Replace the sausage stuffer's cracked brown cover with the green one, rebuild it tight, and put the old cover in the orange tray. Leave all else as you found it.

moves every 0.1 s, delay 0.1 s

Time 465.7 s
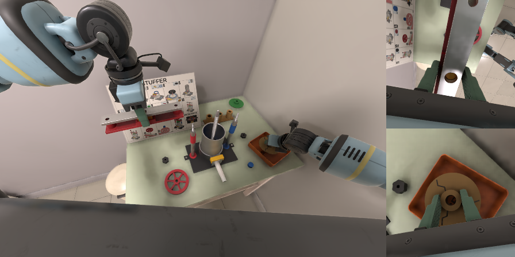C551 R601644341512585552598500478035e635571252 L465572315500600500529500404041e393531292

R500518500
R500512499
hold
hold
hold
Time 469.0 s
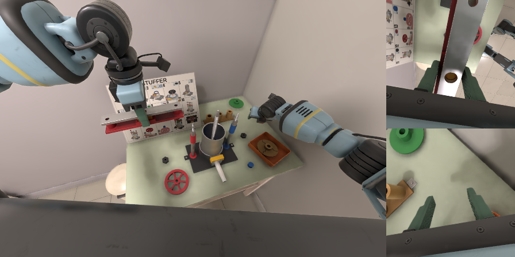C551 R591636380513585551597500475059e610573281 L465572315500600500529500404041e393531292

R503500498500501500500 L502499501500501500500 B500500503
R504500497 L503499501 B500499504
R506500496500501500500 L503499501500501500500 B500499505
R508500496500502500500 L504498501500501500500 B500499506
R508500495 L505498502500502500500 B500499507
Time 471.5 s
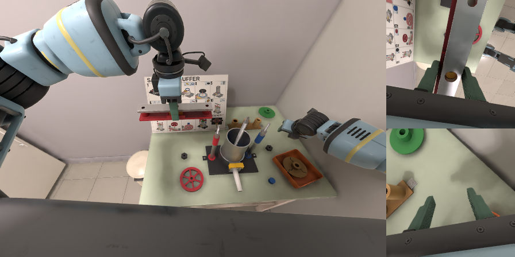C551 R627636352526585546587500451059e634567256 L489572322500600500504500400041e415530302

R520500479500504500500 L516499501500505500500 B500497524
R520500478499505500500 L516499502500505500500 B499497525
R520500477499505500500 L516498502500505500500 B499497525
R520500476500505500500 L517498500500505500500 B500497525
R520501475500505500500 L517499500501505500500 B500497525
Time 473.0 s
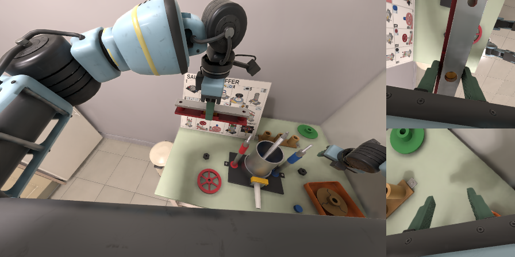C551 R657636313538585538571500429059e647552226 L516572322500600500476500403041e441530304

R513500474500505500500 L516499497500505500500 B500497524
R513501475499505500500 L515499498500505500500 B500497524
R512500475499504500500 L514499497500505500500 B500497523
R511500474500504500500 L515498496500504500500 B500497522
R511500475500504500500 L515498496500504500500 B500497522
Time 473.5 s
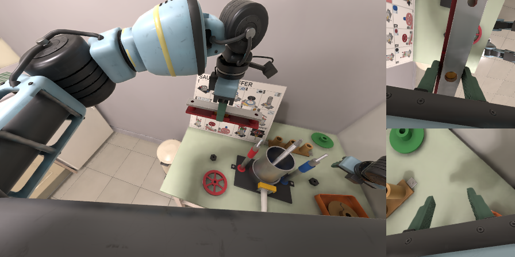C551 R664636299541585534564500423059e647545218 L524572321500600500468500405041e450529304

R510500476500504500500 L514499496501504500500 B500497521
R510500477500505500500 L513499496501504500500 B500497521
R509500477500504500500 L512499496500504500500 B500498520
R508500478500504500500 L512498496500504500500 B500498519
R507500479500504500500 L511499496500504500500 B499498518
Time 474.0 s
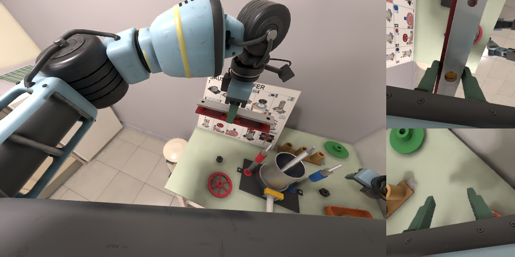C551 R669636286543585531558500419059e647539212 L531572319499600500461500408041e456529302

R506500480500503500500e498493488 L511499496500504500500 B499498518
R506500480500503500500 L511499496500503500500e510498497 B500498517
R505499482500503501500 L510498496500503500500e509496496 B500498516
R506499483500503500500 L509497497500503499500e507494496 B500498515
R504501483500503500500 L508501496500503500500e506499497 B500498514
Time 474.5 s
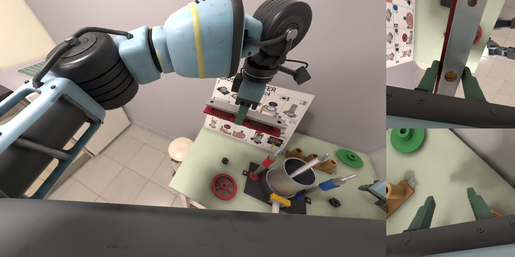C551 R672636277545585529553500415059e646535206 L536571317499600501456500410041e462528301

R504500484500503500500 L508500496500502500500 B500498513
R504500485500503500500 L507499497500502500500 B500498512
R503500487 L507498497500502500500 B500499511
R503500488500502500500 L506499497500502500500 B500499510
R502500490 L505499498500502500500 B500499509
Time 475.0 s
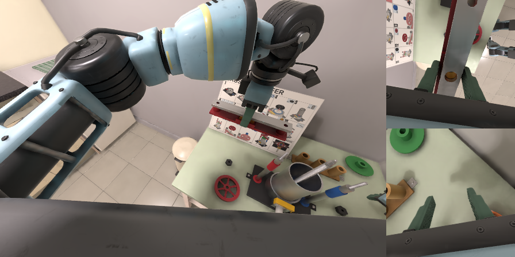C551 R674636268546585526549500413059e645532204 L541572315499600500451500413041e466528300

R502500491500502500500 L504498498 B500499508
R502500492 L504498498500501500500 B500499506
R502500493 L503499498500501500500 B500499505
R501500494500501500500 L503499498500501500500 B500499504
R500500496 L502499499 B500500504
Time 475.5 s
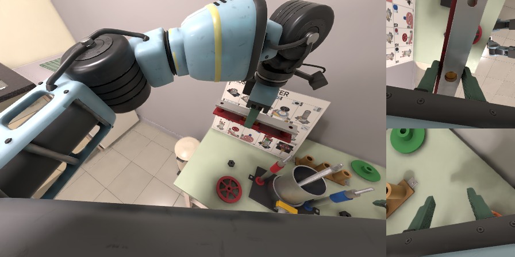C551 R675636264547585525547500412059e645530202 L543572314499600500449500414041e468528299

R500500498
R500500499
hold
hold
hold
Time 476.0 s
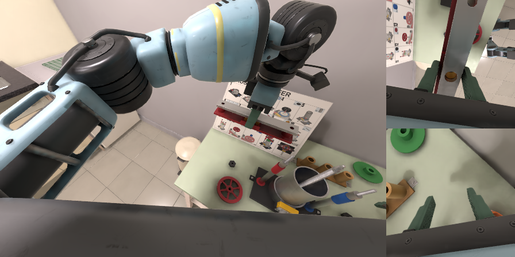C551 R676636263547585525546500411059e645530201 L543572314500600500449500414041e469528299

hold
R504499505
R510498513
R519497525500501500500
R527497535
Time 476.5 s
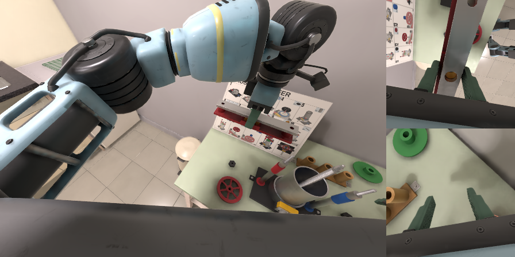C551 R680635269547585525546500411059e645532205 L543572314500600500449500414041e468528299

R533497544500501500500
R538497549500501500500
R539499551500501500500
R538501550500501500500
R533505543500502500500
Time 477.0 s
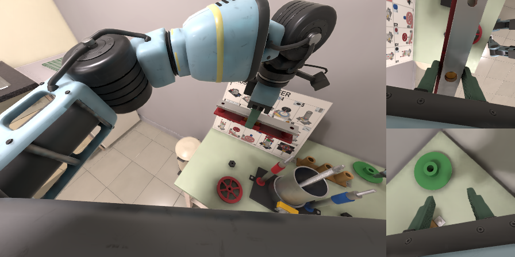C551 R697635291547585523544500410059e647544217 L543572314499600500449500414041e468528299

R526509534
R516511521
R508510510
R503506503500500499500
hold
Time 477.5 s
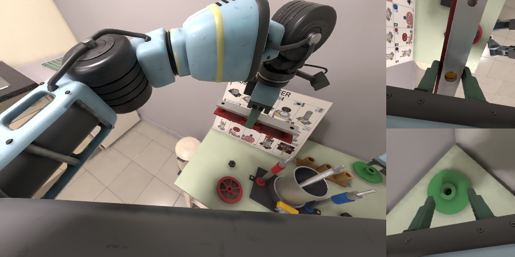C551 R707640304547585523543500410059e644560233 L543572314499600500449500414041e468528299

hold
R500500500
R501501501
R501506504
R501513508
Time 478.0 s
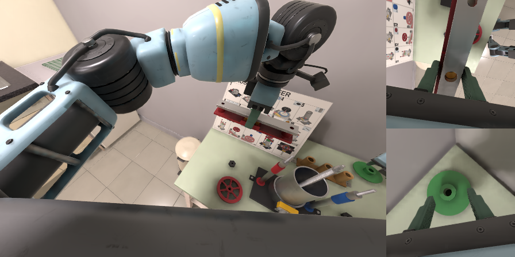C551 R707641305548585522543500410059e644561234 L543572314499600500449500414041e468528299

R505517508
R508519507
R508515504
R506510503
R504504501
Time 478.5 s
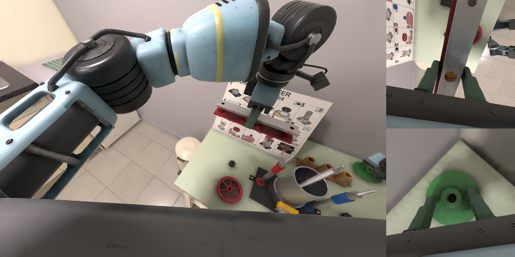C551 R710649308548585522543500410059e640569241 L543572314499600500449500414041e468528299

hold
hold
R500500500500500500471
hold
hold
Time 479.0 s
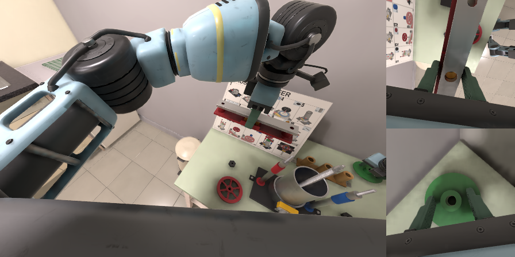C551 R711649308548585523543500410049e639570243 L543572314499600500449500414041e468528299

hold
hold
hold
R499500500500500500494
hold
R500500499
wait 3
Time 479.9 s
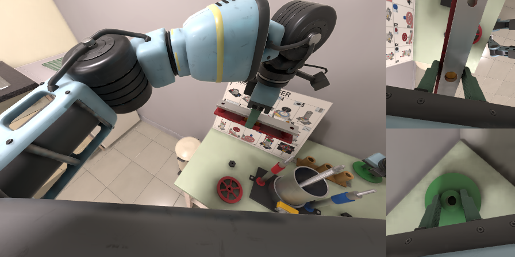C551 R711649308548585523543500410035e639570243 L543572314499600500449500414041e468528299

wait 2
R500493500
R500485500e506487495
R501473500
R498465500
R489461498
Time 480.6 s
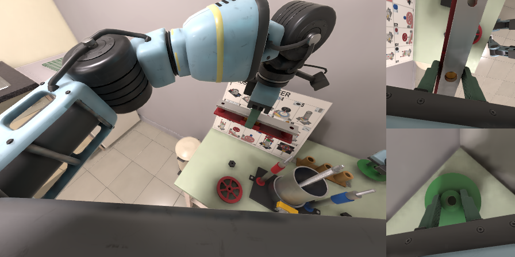C551 R711640308548585522543500410035e642563239 L543572314499600500449500414041e468528299

R479461496
R468462493
R459464491
R452465490
R447465489
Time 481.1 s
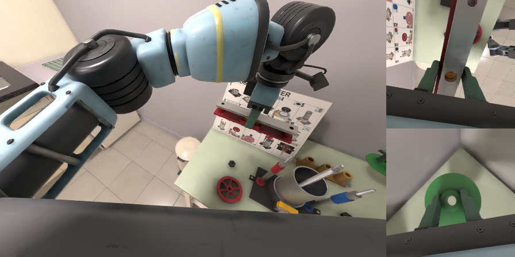C551 R693620304548585523543500410035e647548222 L543572314499600500449500414041e468528299

R446468489
R446471489
R453475491
R461480492
R473487494
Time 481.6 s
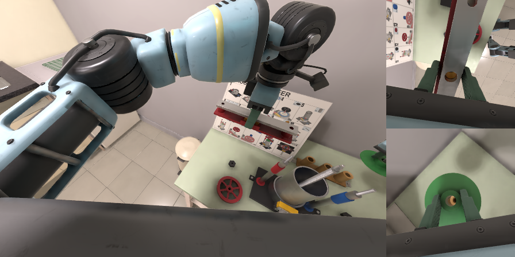C551 R669606299548585523543500410035e647540213 L543572314499600500449500414041e469528299

R482492497
R491495499
hold
hold
hold
R499500501
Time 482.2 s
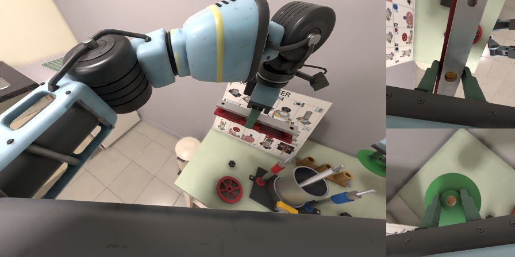C551 R662603298547585523543500410035e647538212 L543572314499600500449500414041e468528299

R498500502 L499499500 B500500499
R498500503500499499500 L498499501500499500500 B500500497
R498500504 L497499501 B500501496
R497500506500499500500 L496499501500499500500 B500501495
R496499507500499500500 L495499502500499500500 B500501494
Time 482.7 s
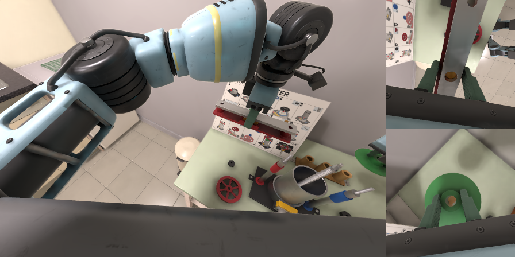C551 R661603300548585523544500410035e647539213 L542572314499600500450500413041e468528299

R496499508500498500500 L495498502500499500500 B500501493
R496500509500498500500 L495498502500498500500 B500501492
R495500511500498500500 L494498502500498500500 B500501490
R494499512500498500500 L493499503500498500500 B500501489
R493499513500498500500 L492499503500498500500 B500501488
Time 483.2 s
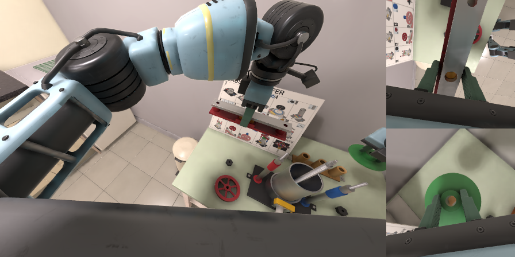C551 R659603305547585524547500412035e647542217 L540572316499600500452500412041e465528300

R492500514500497500500 L492499503500497500500 B501501488
R492500515500497500500 L491499503500497500500 B501502487
R491499516500497500500 L490499504500497500500 B500502485
R490499517500497500500 L489499504500497500500 B500502484
R490499517501497500500 L489498503500497500500 B500502484
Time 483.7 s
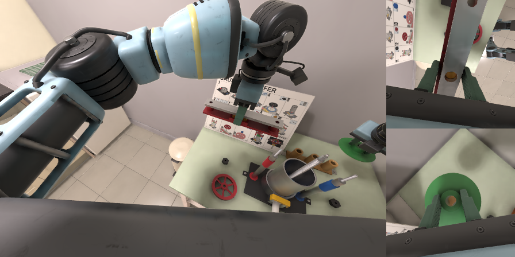C551 R654603313545585527551500414035e647546224 L535572317500600500457500410041e460528301

R489500518500496500500 L489499503500496500500 B500502483
R487500519500496500500 L488499504500496500500 B500502482
R487499520500496500500e497508518 L487499504500496500500 B500502481
R487499520500496499500e496507519 L487499503500496500500 B500503480
R485499521501496500500 L486498503500496500500 B501503479
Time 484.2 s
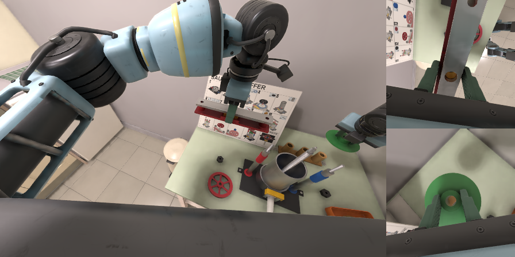C551 R647603324543585530558499418035e645552234 L528572319499600500465500407041e453528303

R484499522501496500500 L486498503500496500500 B501503479
R484501523500495500500 L485500504499495500500 B500502478
R483500523500495500500 L485499504500495500500 B500503478
R483499521500495500500 L484498502500496500500 B500503477
R481499522500495500500 L483498502500495500500 B500503477
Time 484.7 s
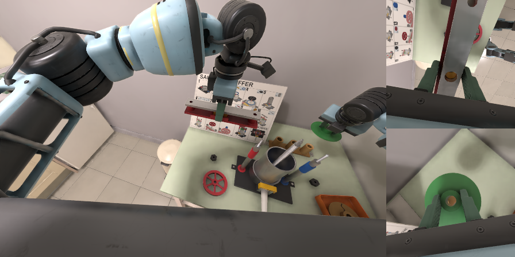C551 R638603336540585534564500424035e641557245 L520572321500600500472500404041e445529305

R480499523500495500500 L483499503500495500500 B501503476
R480500522500495500500 L484499503500495500500 B501503476
R479500523500495500500 L483499502500495500500 B500503475
R478500522501495500500 L483498501500495500500 B500503475
R478499521501495500500 L483498500500495500500 B500503475
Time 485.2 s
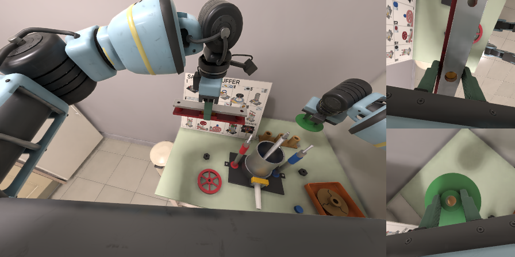C551 R629603347537585537571500429035e636561255 L511572322500600500481500402041e437529304

R478499522500495500500 L482499501500495500500 B501503475
R477499522500495500500 L482499501500495501500 B501503475
R476500521500495500500 L482499501500495501500 B501503475
R476500520500495500500 L482499500500495500500 B500503475
R476499520501494500500 L483498499500495500500 B500503475
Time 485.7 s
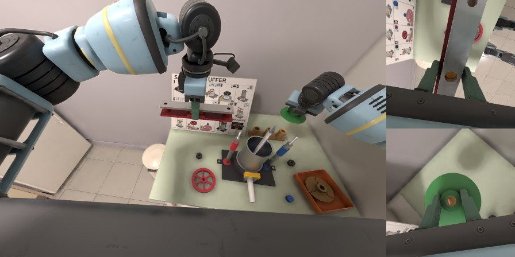C551 R615603360533585540578500437035e628564267 L501572323499600500491500400041e427529304

R475499520501494500500 L483498499500495500500 B500503474
R475499519500495499500 L482499499500495500500 B500503475
R475500518500495499500 L482499499500495500500 B500503475
R474499517500495500500e484497517 L483499498500495500500 B501503475
R475499517500495500500 L483498498500495500500 B501503475
